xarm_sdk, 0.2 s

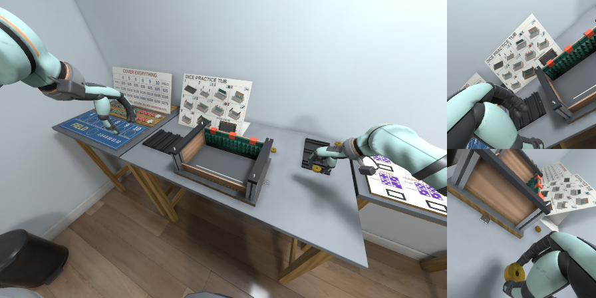R 574 -227 99, 1 0 -100, 57 82 1, 13, tips 13 22 104, 13 58 105, 5 38 53. L 430 331 322, 0 0 -100, -100 0 0, 40, tips 13 -13 105, 20 -65 106, 6 -66 106. Base. Camera 169 18 517, 72 17 -67, 20 -98 -3
right.set_servo_cartesian([573.7, -227.5, 98.9, 179.6, 0.3, 145.2])
right.set_gripper_position(142)
right.move_thumb(13.0, 21.8, 104.3)
right.move_index(13.3, 58.0, 105.2)
right.move_middle(5.4, 37.7, 52.8)
left.set_servo_cartesian([429.6, 331.3, 322.3, 180.0, -0.2, -90.1])
left.set_gripper_position(425)
left.move_thumb(12.8, -12.8, 104.8)
left.move_index(19.7, -65.4, 105.6)
left.move_middle(5.7, -66.1, 105.7)
base.move(0.0, 0.0, 0.0)

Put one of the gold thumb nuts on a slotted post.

right.set_servo_cartesian([555.2, -188.9, 115.2, 179.7, -0.5, 146.2])
right.set_gripper_position(0)
right.move_thumb(13.9, 34.8, 100.8)
right.move_index(15.0, 45.0, 101.3)
right.move_middle(5.4, 37.2, 53.4)
left.set_servo_cartesian([429.6, 331.3, 322.3, 179.9, -0.1, -90.1])
left.set_gripper_position(428)
left.move_thumb(12.9, -12.6, 104.8)
left.move_index(19.7, -65.5, 105.5)
